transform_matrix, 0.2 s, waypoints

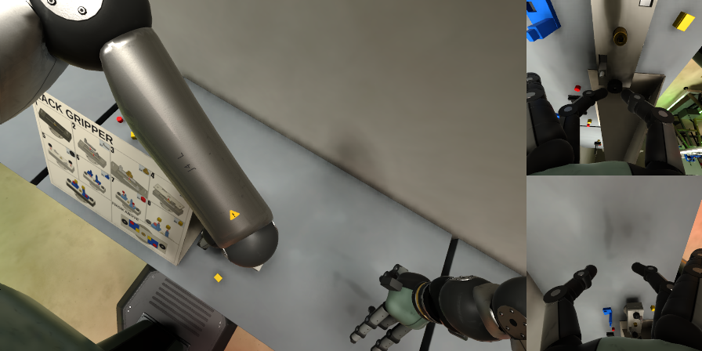R 404 -415 1006, 0 0 -100, -100 1 0, 52, tips 0 -35 145, 23 103 129, 0 34 147, -23 103 129. L 345 -19 951, 1 34 -94, -100 1 -1, 19, tips 0 19 145, 23 -100 131, 0 -17 146, -23 -101 131. Base. Camera 274 -121 1582, 37 10 -93, 51 -85 11
right matrix: -0.007 -1.000 -0.004 0.404 -1.000 0.007 -0.003 -0.415 0.003 0.004 -1.000 1.006; gripper: 0.052; thumb: 0.000 -0.035 0.145; index: 0.023 0.103 0.129; middle: 0.000 0.034 0.147; ring: -0.023 0.103 0.129
left matrix: -0.002 -1.000 0.010 0.345 -0.941 0.005 0.338 -0.019 -0.338 -0.009 -0.941 0.951; gripper: 0.019; thumb: 0.000 0.019 0.145; index: 0.023 -0.100 0.131; middle: 0.000 -0.017 0.146; ring: -0.023 -0.101 0.131
base: 0.000 0.000 0.000

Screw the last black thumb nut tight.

right matrix: -0.007 -1.000 -0.005 0.405 -1.000 0.007 -0.004 -0.415 0.004 0.005 -1.000 1.006; thumb: 0.000 -0.036 0.145
left matrix: 0.418 -0.897 -0.143 0.347 -0.843 -0.441 0.308 -0.018 -0.339 -0.008 -0.941 0.950; gripper: 0.021; thumb: 0.000 0.021 0.145; index: 0.023 -0.103 0.129; middle: 0.000 -0.019 0.146; ring: -0.023 -0.103 0.129
